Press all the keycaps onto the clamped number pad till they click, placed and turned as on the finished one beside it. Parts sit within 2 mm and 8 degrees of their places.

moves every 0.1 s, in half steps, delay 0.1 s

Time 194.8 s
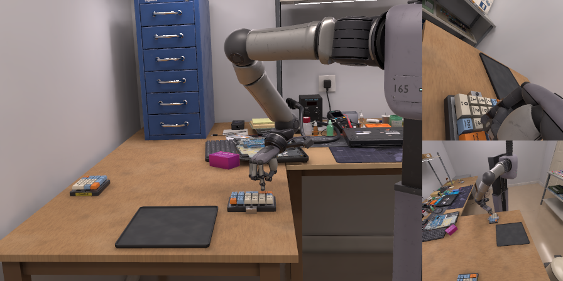C512 R533602573491597478423479439000t518537567i514541605m505537563r491534555e521509564

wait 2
R498500498
R496502497
R496504497
R498504498
R500504498
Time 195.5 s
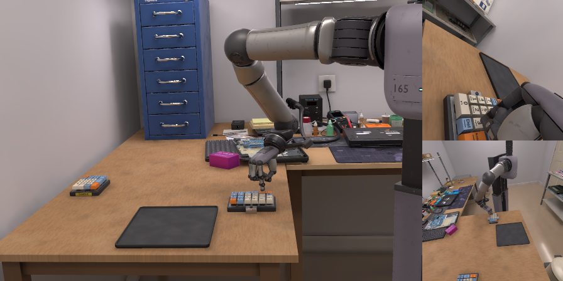C512 R532603573491597478423479439000t518537567i514541605m505537563r491534555e521509565

R500504498
R500506498
R500510498
R502516498
R502520500
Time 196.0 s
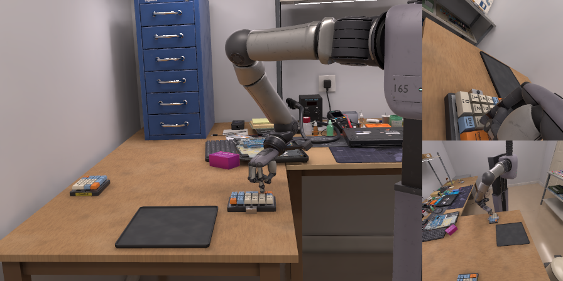C512 R532605573491597478423479439000t518537567i514541605m505537563r491534555e522509566

R504518501502502500500i500499500
hold
hold
Ri500499500
hold
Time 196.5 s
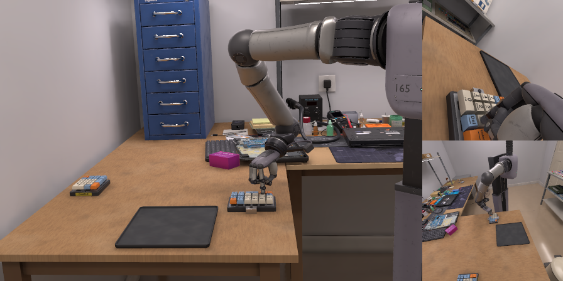C512 R532605573490597478423478440000t518537567i514541605m505537563r491534555e523510567

R500514500
R498498498i500498499
R496484499
R482480499i501497499
R470480499500500500500i500498500
R472490496i500500501
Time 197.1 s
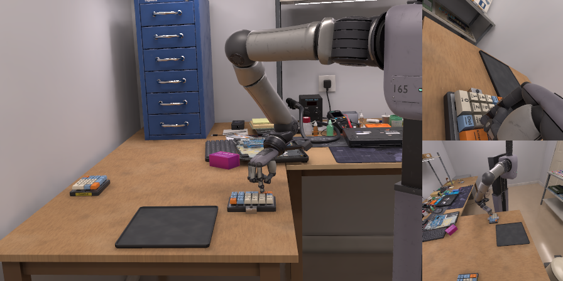C512 R531604573491597479423479440000t518537567i515540604m505537563r491534555e522509565

R482500497
R494506499
R498506500
R502508500i500499500
R500510498
